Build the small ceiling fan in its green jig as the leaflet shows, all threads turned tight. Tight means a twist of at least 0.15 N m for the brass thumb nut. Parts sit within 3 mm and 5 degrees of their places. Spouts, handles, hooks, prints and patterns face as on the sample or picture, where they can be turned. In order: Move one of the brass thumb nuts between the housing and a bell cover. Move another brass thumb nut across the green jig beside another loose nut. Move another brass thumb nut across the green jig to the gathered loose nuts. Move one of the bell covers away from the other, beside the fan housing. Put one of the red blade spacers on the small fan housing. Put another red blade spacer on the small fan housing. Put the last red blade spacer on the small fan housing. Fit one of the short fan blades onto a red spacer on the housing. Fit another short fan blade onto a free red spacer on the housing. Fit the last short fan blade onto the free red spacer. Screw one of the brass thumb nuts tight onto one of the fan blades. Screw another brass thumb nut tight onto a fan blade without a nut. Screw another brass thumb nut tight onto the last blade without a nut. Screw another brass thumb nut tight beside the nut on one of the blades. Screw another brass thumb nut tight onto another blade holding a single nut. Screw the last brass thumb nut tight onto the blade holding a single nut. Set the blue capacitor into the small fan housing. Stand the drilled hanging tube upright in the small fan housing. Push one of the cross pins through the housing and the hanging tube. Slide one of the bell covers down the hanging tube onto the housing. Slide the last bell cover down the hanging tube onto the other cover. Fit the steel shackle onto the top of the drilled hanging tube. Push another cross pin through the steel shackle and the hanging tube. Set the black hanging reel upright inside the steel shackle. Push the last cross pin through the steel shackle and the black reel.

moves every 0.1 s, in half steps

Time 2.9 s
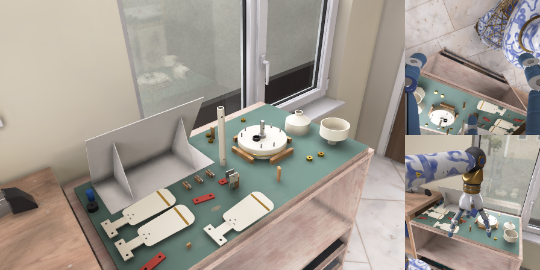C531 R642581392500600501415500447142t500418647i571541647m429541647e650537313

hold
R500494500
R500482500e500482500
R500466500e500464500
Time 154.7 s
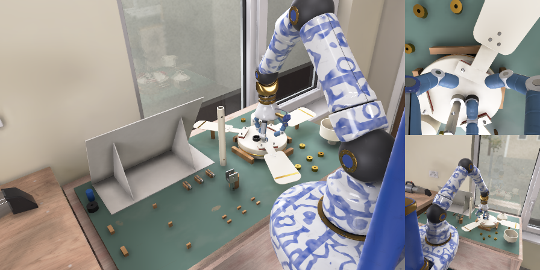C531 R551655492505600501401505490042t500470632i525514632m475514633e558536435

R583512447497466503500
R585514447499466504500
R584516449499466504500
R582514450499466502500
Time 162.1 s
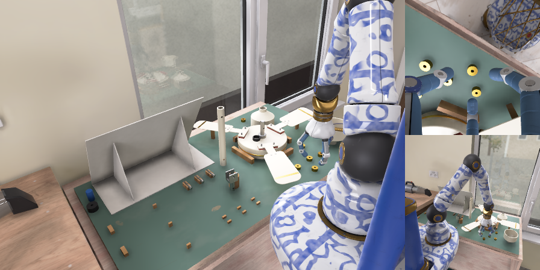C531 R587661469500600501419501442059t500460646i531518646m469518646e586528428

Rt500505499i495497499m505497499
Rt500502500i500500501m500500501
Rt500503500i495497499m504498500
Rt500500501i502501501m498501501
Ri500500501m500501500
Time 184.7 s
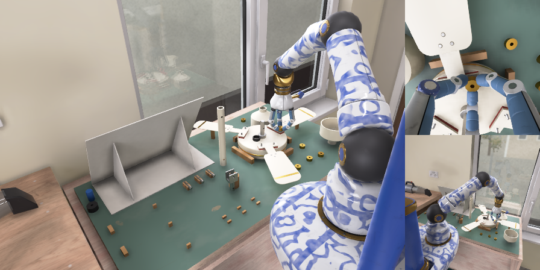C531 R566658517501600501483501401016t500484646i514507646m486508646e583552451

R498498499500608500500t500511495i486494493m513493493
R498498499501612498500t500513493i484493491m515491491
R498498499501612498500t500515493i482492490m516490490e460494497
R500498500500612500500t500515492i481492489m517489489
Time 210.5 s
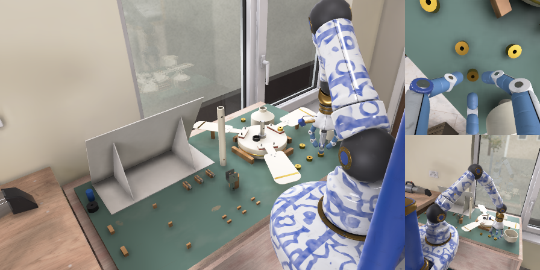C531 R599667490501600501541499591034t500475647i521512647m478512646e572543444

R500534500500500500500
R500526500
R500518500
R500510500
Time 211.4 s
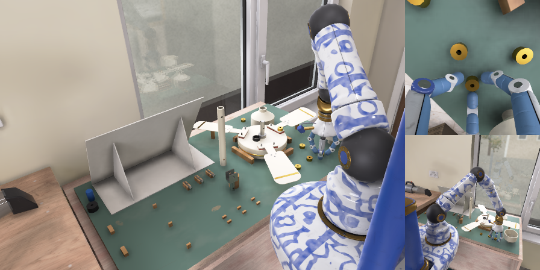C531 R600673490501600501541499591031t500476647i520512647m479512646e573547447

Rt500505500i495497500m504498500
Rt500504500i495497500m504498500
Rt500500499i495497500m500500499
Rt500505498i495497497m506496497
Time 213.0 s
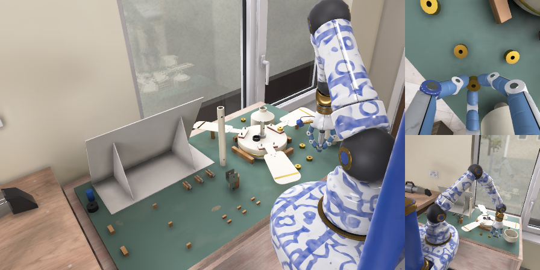C531 R597666491501600501534499594016t500486646i515509646m486508646e571542443

R436460542498466499500i488493494
R426460551498464499500
R422462557500464500500m512493494
R417466560500464500500t500510495
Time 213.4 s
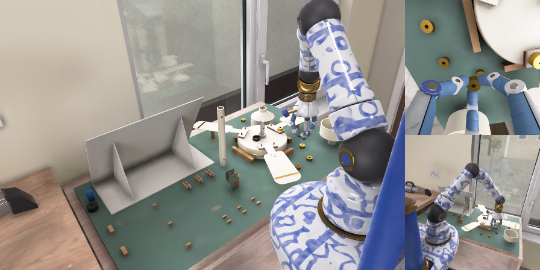C531 R582657502501600500509500600016t500486646i515509646m486508646e565542442

R416468562500464500500i487493493m512493493
R414470561500464500500
R417474558501466503500
R414478556501466503500
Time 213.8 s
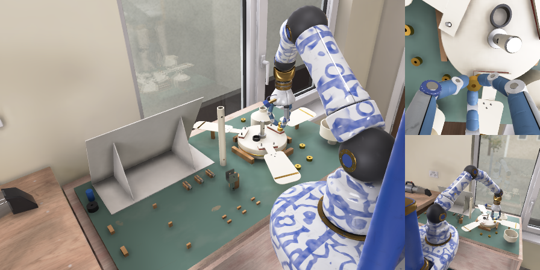C531 R564651515501600500483500599016t500486646i515509646m487508646e559547445

R412480554500466500500
R410488542500466500500
R410496532502466501500
R421504516502470501500e467530508
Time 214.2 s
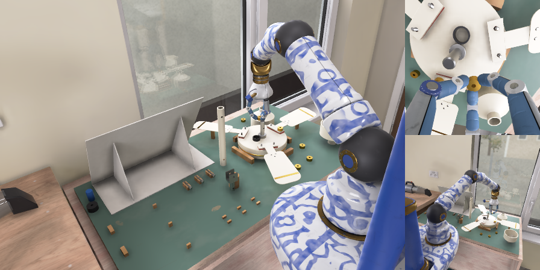C531 R545648524501600500458500591016t500486646i515509646m487508646e553556449

R432510504501474503500e469522503
R449516497501476503500
R467520496502482501500
R484520498502490501500
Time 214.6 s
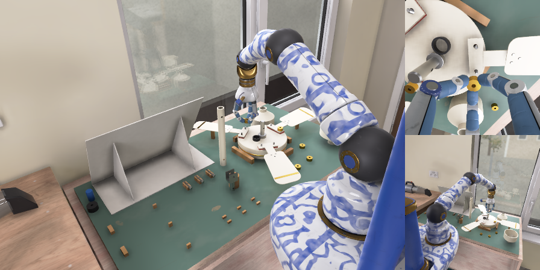C531 R533651524501600501443500582016t500486646i515509646m487508646e547560449

R494520498500496500500
R500514500
hold
hold
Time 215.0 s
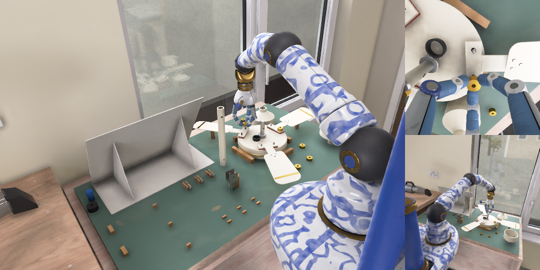C531 R532654524501600501442500581016t500486646i515509646m487508646e547561450

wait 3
R500500500
R500502500
R500506500502498501500
R500508500
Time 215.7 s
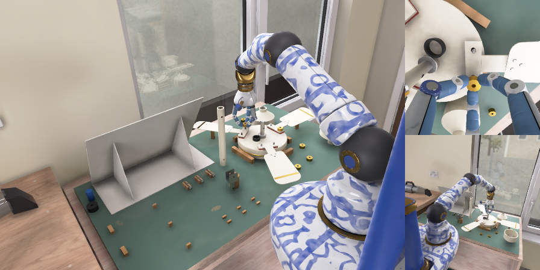C531 R532655524500600502441499581016t500486646i515509646m487508646e547561450

R500510500500500500500
R500512500
R500510500
R500510500
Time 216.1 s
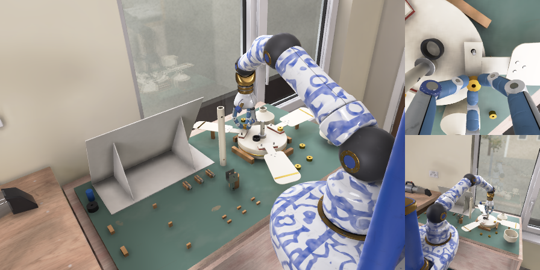C531 R532657524501600501442499581016t500486646i515509646m487508646e547562450

hold
R500500500
hold
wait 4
R501500498500542500500
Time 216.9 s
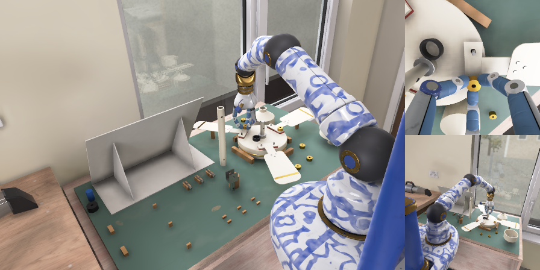C531 R532658524501600501444499583015t500486646i515509646m487508646e547563451

R499500497500584500500t500514493i482490490m516489490
R499500497500602500500t500515492i481490489m517488489
R499500497502602501500i480490489
R498500499502604501500m518488489
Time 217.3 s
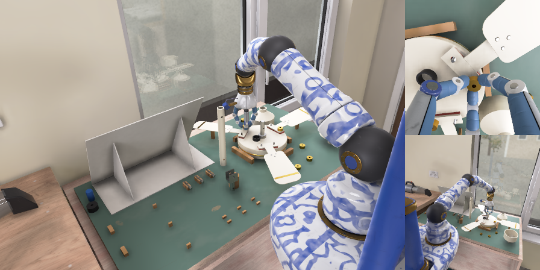C531 R532658524501600501505499600015t500487646i515509646m487508646e543563449

R498500499500604500500
R498500499500604500500
R498500499500604500500
R498500499502604501500
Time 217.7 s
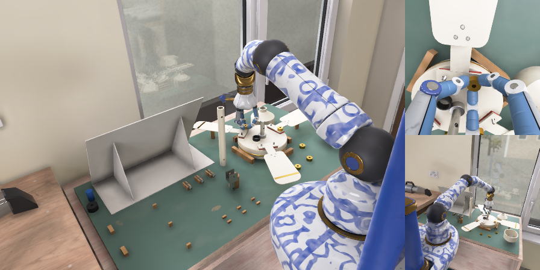C531 R532658524501600501573499568015t500487646i515509646m487508646e539565448

R497500501502602501500
R497500501500604500500
R497500501500602500500
R499500502502604501500
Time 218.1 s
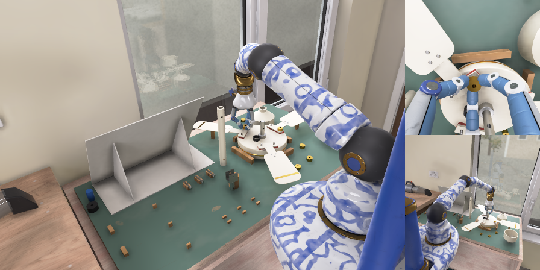C531 R531658524501600501600500500015t500487646i515509646m487508646e536568447

R499500502502604501500e480516496
R499500502500604500500
R499500502500604500500t500511495i485491492m514492492
R501500503500602500500t500504499i495497498m505497498
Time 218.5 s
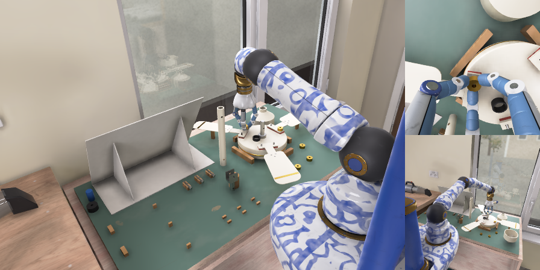C531 R531658524500600501565501424015t500486646i516509646m487508646e532571446

R501500503500596500500t500499500i500501500m499500500
R499500502500562500500t500499500i501501500m499500500
Rt500498499i501501499m498500499
Rt500498499i501501499m498501499
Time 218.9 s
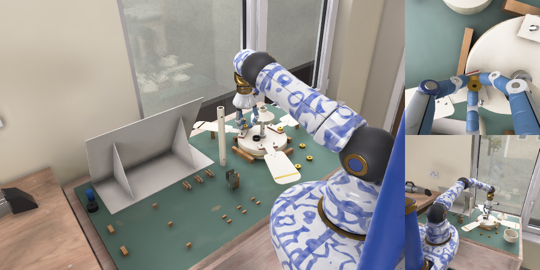C531 R531658525500600501533501406019t500484646i518510646m485509646e531572446

Rt500497500i502502500m497501500
R500500500500492500500t500498500
R503500499500454500500t500497500i501501500
R503498499500412500500t500497500i499500500
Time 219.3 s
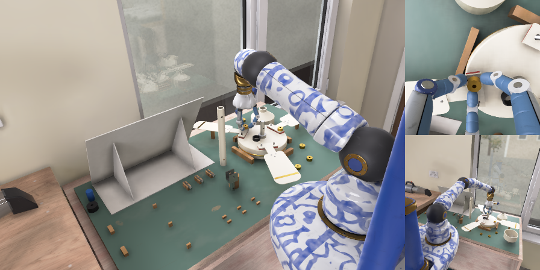C531 R531658525500600501553501415025t500481646i519511646m483510646e532572446

R503498499500392500500m499501500
R502498501500388500500t500498501e510490502
R500500500500388500500m499501501
R501498498500388500500
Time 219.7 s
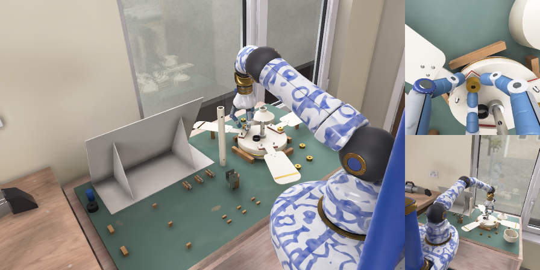C531 R531658525500600501598500482027t500478647i518511646m482511646e534569447

R503498499500388500500
R503498499500388500500i501500500
R500498500500386500500
R500498500500388500500
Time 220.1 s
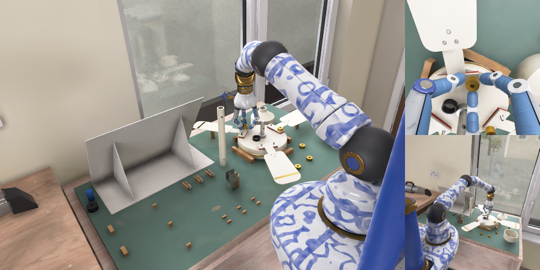C531 R532657525500600502580499561027t500478647i519511646m482511647e538566448

R501500498498388499500
R501500498498388499500
R500500500500390500500
R500500500500390500500
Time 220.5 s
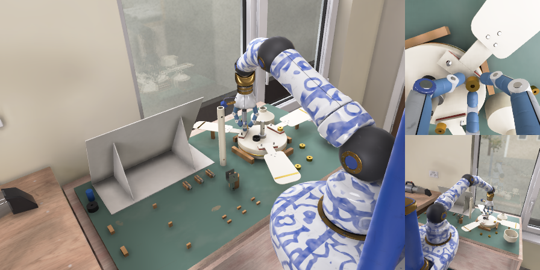C531 R532658524500600501520499598027t500478647i519511646m482511647e543564449

R502500501500388500500
R500498500500386500500
R500498500498388499500e516498504
R500500500498388499500
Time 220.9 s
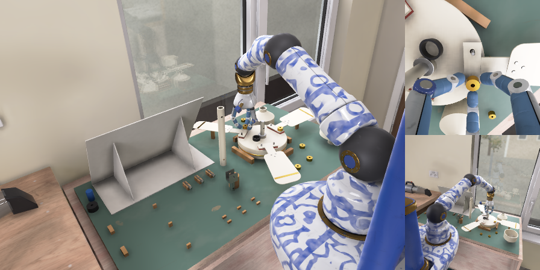C531 R532657524500600501441499581027t500478647i519511646m482511647e547563451

R500502500500388500500
R500500500500388500500
R501498498500388500500
R500498500498386499500
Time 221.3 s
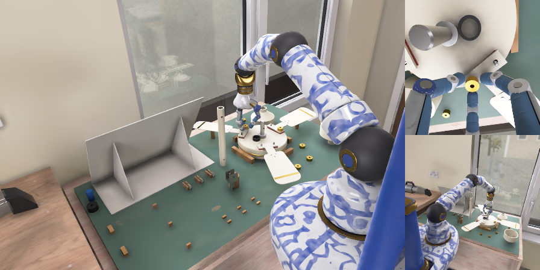C531 R532657524500600501400500501027t500478647i519511646m482511647e552562452

R500498500500386500500
R500500500500388500500
R500500500500390500500
R500500500500390500500
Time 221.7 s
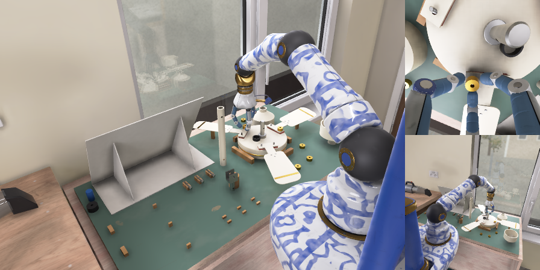C531 R532658524500600501432501427027t500478647i519511646m482511647e557562454

R500500500500388500500
R501500498500388500500t500503500i498499501m503498500
R500500500500388500500t500505500i497498501m505497500
R500500500500396500500t500505500i496498500
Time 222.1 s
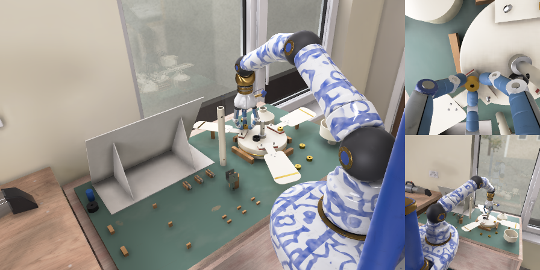C531 R532658524500600501507501400022t500482647i517510647m484509647e562563455

R500500500500434500500t500505500i495497500m504497500
R500500500500476500500t500503499i495497498m504497498
Rt500509495i489494494m513494493
Rt500510494i488493492m515493491
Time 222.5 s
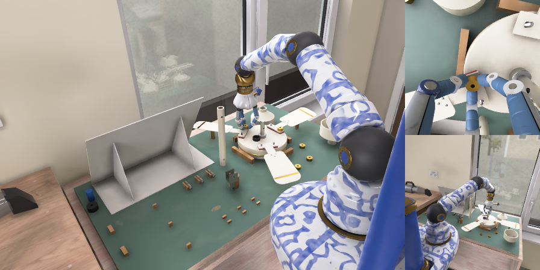C531 R532658525500600501527501404016t500484646i514508646m486507647e563564456

R501498498500508500500t500509495i490494494m513494493
R501498498500546500500t500509496i489493494m514494493
R501498498500588500500t500510495i488494493m514494492e475492492
R500498500500610500500t500511495i486494493m514492492
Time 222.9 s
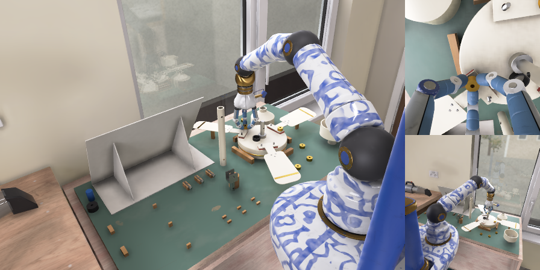C531 R532658524500600501484501401016t500483646i515506646m487508646e561563455

R500498500500612500500t500513494i484494491m516490490
R501498498500612500500t500514493i481493490m517489489
R501498498500612500500t500515492i480493489m518488488
R501498498500612500500
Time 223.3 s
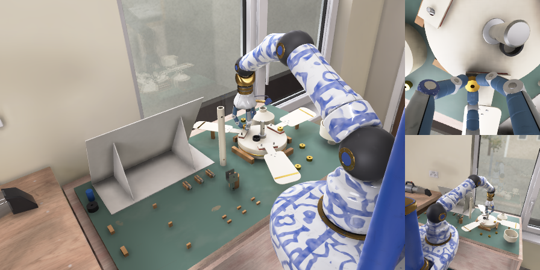C531 R532658525500600501423501436015t500484646i514506645m487508646e556562454

R501498498500612500500
R500496500500612500500
R500496500500614500500
R500498500500612500500
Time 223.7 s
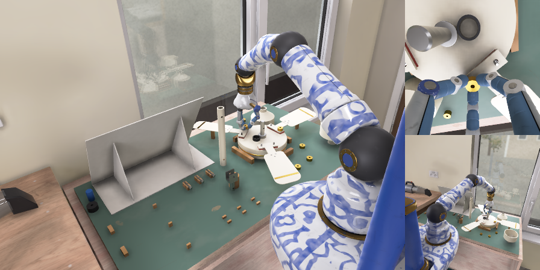C531 R532658525500600501403500524015t500484646i514506646m487508646e552562452

R500498500500612500500
R500496500500612500500t500514493i480494490m518487488
R500496500500612500500
R500498500500612500500
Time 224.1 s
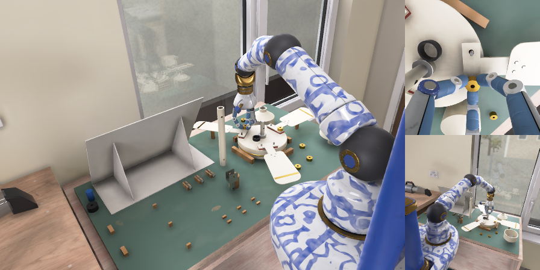C531 R532658524500600501443499582015t500484646i514507646m487508646e547563451

R500498500500612500500
R500498500500612500500
R500498500500612500500e473508487
R500496500500612500500
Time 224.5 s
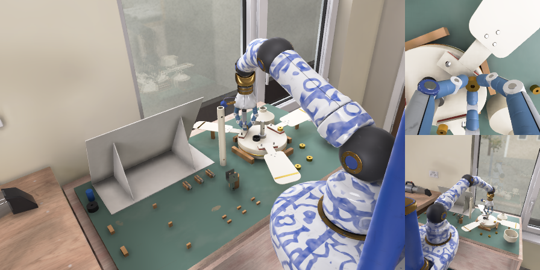C531 R532658524500600501523499597015t500484646i514507646m487507646e542565449

R500498500501612498500
R500498500501612498500
R500496500502610501500
R500498500502612501500
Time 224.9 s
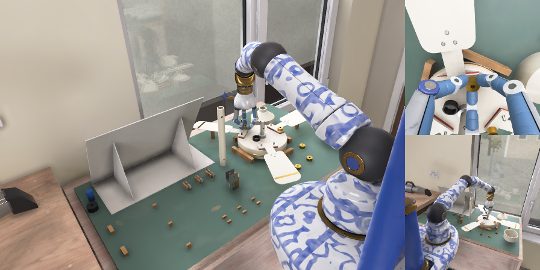C531 R532658524500600501592499540015t500484646i513508646m486507646e538567448

R501498498500612500500
R501498498500612500500
R502498501500614500500
R501498498500614500500
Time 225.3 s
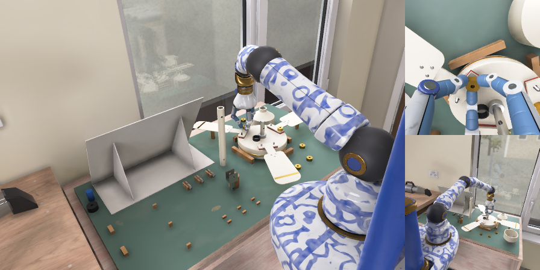C531 R532658524500600501592500460015t500484646i513508646m486507646e535569447

R501498498500614500500t500511495i485495492m515491491
R501496498500614500500t500504499i495498498m505497498
R501496498501606498500t500499500i501500500m500501500
R500498500501566498500i501501500m499501500e487512495
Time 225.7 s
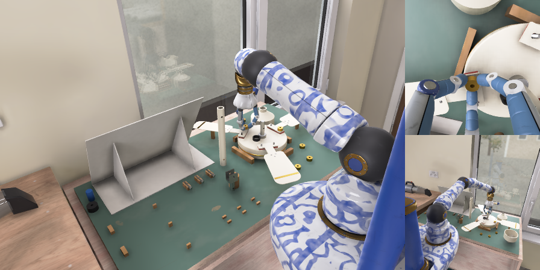C531 R532658524501600501538501407019t500482647i515508646m485508647e532571446

R500498500500524500500t500499499i501502499m499501499
Rt500498499i501502499m498500499
Ri501502500m498501500
R500500500500492500500
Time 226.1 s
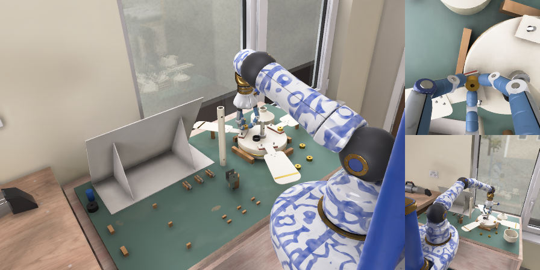C531 R532658524500600501534501406022t500480646i516510646m483509646e531572446

R500500500500454500500i502501500m498501500
R500500500500412500500t500499501i502501500m498501500
R501500498500392500500m499501500
R501498498500388500500t500499501m499501500
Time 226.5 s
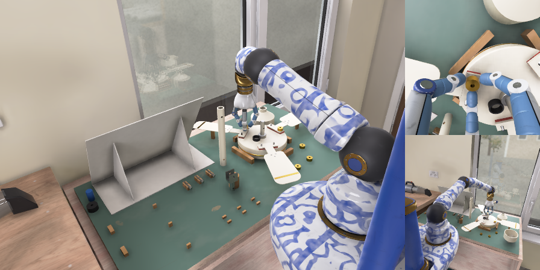C531 R532658524500600501583500444026t500479646i518511646m482510646e533570446

R500498500500386500500
R500500500500388500500e511492504
R502500501500388500500
R500500500500388500500
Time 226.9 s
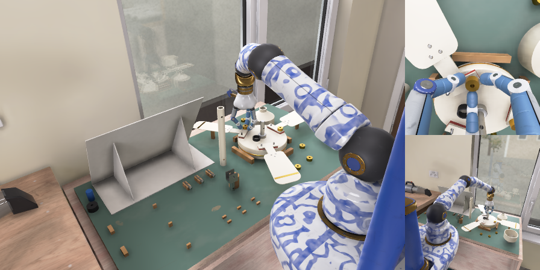C531 R532658524500600501597499524027t500479647i518511646m481510646e536568447

R500498500500390500500
R500500500498390499500
R501500498498386499500
R502498501500386500500
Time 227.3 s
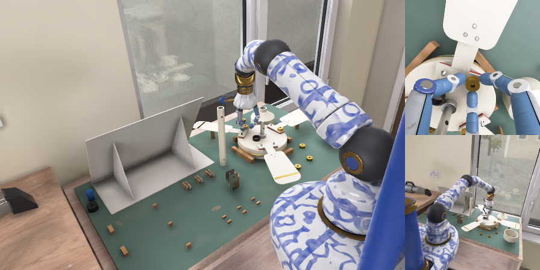C531 R532658524500600501549499587027t500479647i518511646m481510646e540565449

R500498500500388500500
R500500500500386500500
R500500500498386499500
R500498500498388499500
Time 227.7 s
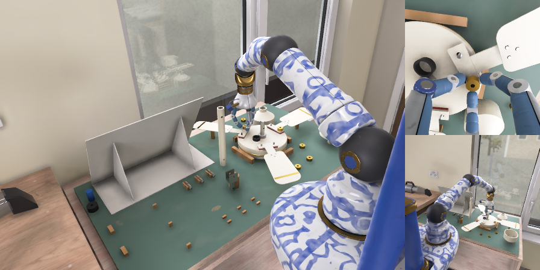C531 R532658524501600501478499598027t500479647i518511646m481510646e545563450

R500500500500388500500
R500500500500388500500e516494504
R501500498500388500500
R501500498498390499500
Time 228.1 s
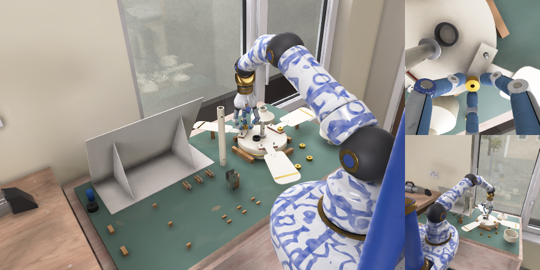C531 R532658524500600502414500550027t500479647i518511646m481510646e549562451

R500500500498388499500
R500500500500388500500
R500498500500388500500
R500498500500388500500
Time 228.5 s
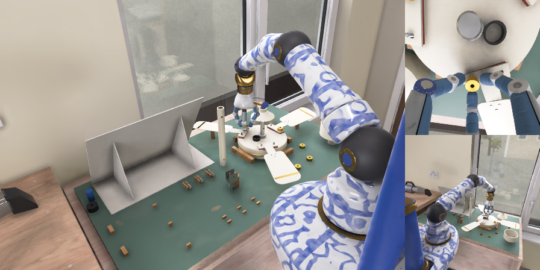C531 R532658524500600501408501460027t500479647i518511646m481510646e554562453

R500500500500388500500
R500500500500388500500
R501500498498386499500
R500500500498388499500t500503500i499499500m502499500
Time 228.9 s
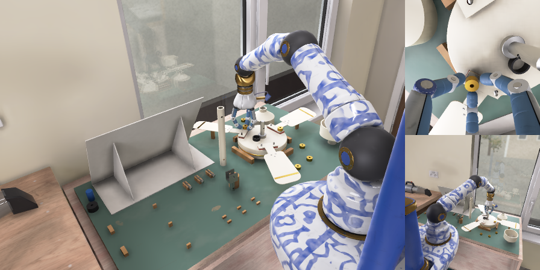C531 R532658524501600501468501405027t500479647i518511646m481510646e559563455

R500500500500388500500t500505500i497498500m504498500
R500498500500396500500t500505500
R500498500500434500500t500505500i497498500m504498500
Rt500500499i497498500m504498500
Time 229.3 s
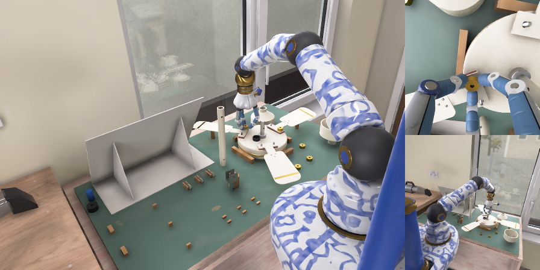C531 R532658525501600501525501403020t500483647i516509646m484509647e563564456

Ri497498500m500501500
Rt500505498i497498499m505498498
R500500500500508500500t500513495i490494494m512493493
R500500500500546500500t500514494i487493492m515491491
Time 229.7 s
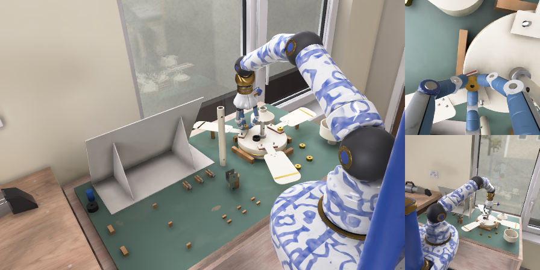C531 R532658525501600501525501403017t500484646i514508646m486508647e563564456

R499500497500586500500m514491492e478494491
R499498497502608501500t500513494i487493493m514490492
R499498497502612501500t500514493i485493491m516489490
R501498498500612500500t500516492i483492490m517488489
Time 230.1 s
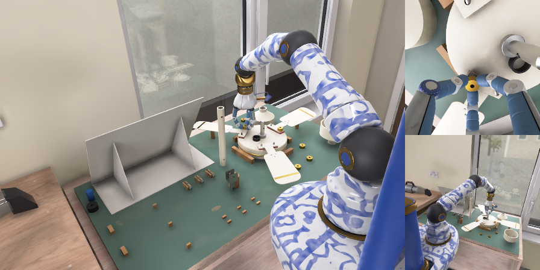C531 R532658524500600502446502416015t500485646i514507645m486508646e558562454

R498498499500612500500t500517492i482491489m518488488
R498498499500612500500m518487488
R498498499500614500500
R498498499500612500500
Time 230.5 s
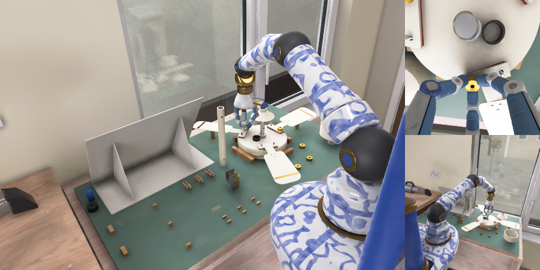C531 R532658524501600501404501473015t500485646i514507645m486508646e554562453

R498498499500612500500
R500498500502612501500
R500498500502612501500t500516492i482492490
R500498500500612500500
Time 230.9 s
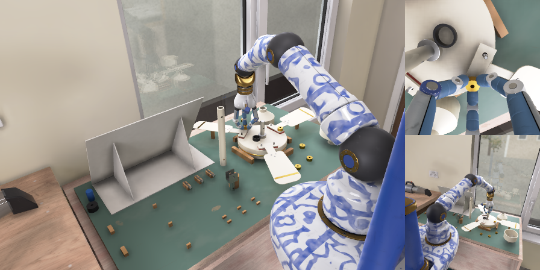C531 R532658524501600501421500561015t500485646i514507645m486508646e549562451

R499498502499612502500
R499498502502612501500
R500498500502614501500e471506491
R500498500500614500500t500515492i483493490m517487489
